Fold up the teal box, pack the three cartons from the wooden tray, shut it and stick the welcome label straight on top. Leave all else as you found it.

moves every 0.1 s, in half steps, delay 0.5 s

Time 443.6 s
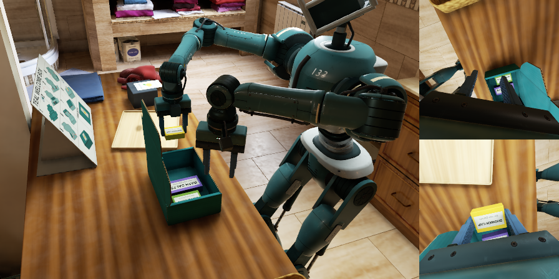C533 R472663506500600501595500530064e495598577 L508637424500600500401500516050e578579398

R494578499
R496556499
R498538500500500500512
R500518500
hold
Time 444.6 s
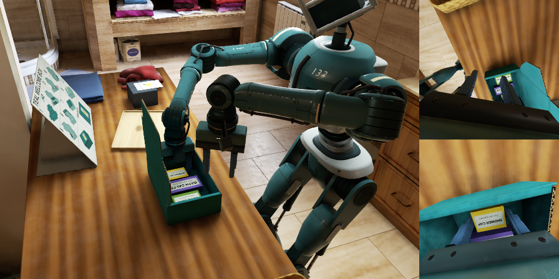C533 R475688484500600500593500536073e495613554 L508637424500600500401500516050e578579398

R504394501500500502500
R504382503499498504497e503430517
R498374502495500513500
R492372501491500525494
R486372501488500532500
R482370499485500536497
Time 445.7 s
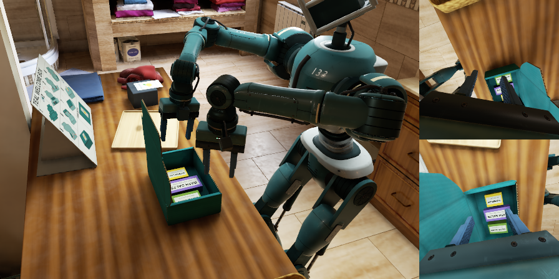C533 R474649484484598494592517536069e496590562 L508637424500600500401500516050e578579398

R443486479499500506497
R468502488500500502500
hold
hold
hold
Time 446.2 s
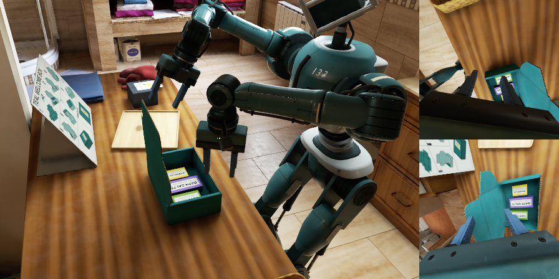C533 R465619482455588482582548532066e501578566 L508637424500600500401500516050e578579398

hold
hold
hold
hold
R489522494
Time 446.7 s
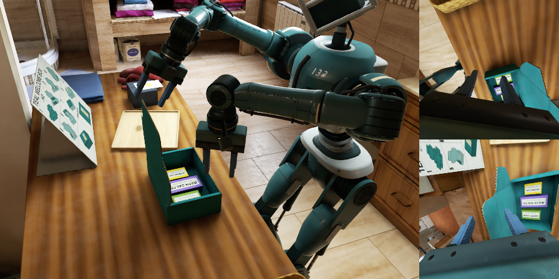C533 R457617479453586482580551531066e500578562 L508637424500600500401500516050e578579398

R477542490
R472552489
R475544491500500502488e496516491
R492530497497500508500
R506516503493500517475
R515512507489500524500
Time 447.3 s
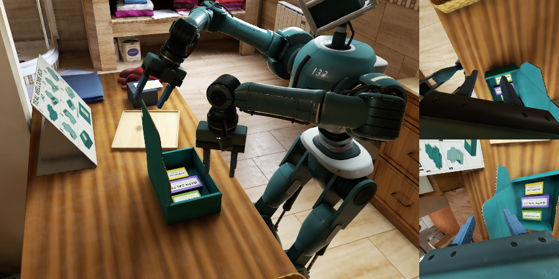C533 R455620478453586482580551531063e500579562 L508637424500600500401500516050e578579398

R517512507488500530472
R515516507488500530500
R511518504489500528490
R506520503492500523491
R504520503495500517482
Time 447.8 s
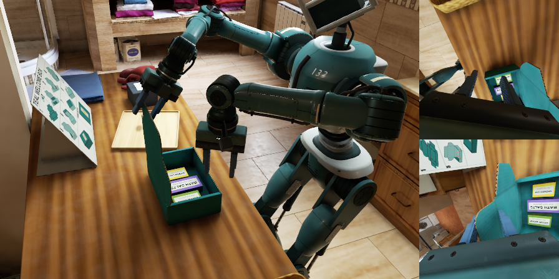C533 R453628478444580478574560529034e499582564 L508637424500600500401500516050e578579398

R500514502496502509500
hold
R498498500
R498498500500500502511
hold
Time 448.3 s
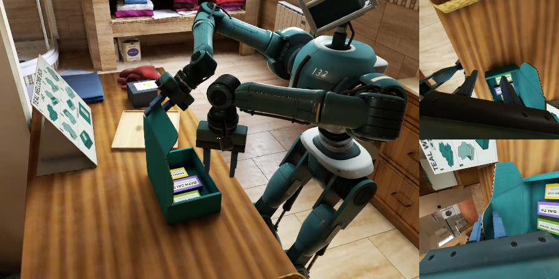C533 R457630479428564472559577523013e499582569 L508637424500600500401500516050e578579398

hold
hold
R499502504500500498516
R497490518504500491500
R493474539508500481523
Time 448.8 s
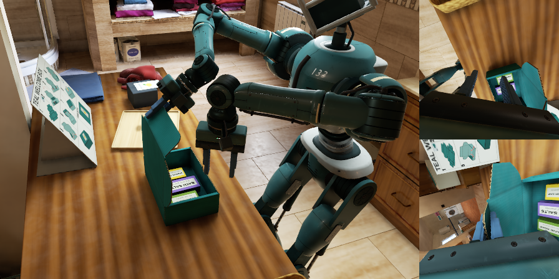C533 R456631479426561471557579522013e498583569 L508637424500600500401500516050e578579398

R481468570508500477500
R470474586509500473500 L494498501500496500500
R473498568518500457500 L463492501500480502500
R485516536526500438500 L427486501500462502497
R495524513528500428500 L398482499501446504500
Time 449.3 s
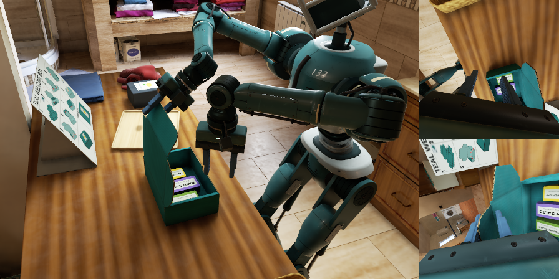C533 R456630481429565473560576524034e498582570 L508637424500600500401500516050e578579398

R501522508525500429500 L386478499501440506500
R503516507520498445500 L404480503499448506500
R501510504515498462500 L429484501499462504500
R499504504508500479500 L462492499499480504500
hold
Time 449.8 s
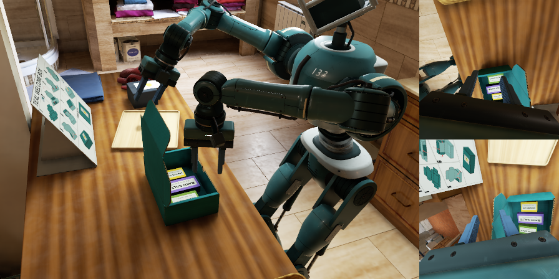C533 R451628497460590485584543533046e499582577 L498634424499600500400499497047e572578401

L500500500498498502500
hold
R500500500 L498500500500500500500
hold
L500500500
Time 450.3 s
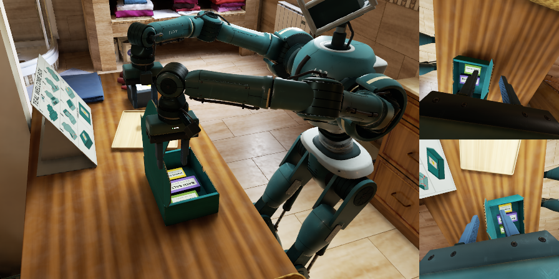C533 R451631498497600498593504537046e498586559 L479631424496600499407496464047e555580415

R498502500 L500502500
R488518498 L492516497
R481536494500498500500 L487534495
R485550495 L489548496500498498500e489518502
R492552497500500498484 L494550499500498498485e494516499
R498542500500506498500 L498542500500496498500e494514499
